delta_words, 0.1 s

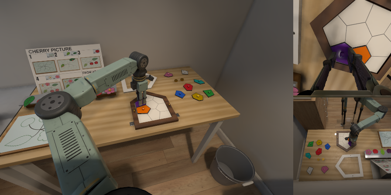R -36 491 535, 0 100 0, 53 0 -85, 32. Base. Camera 530, 0 66 75, 100 0 0

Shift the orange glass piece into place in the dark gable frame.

R right 6 up 24 near 18 tipaway 0
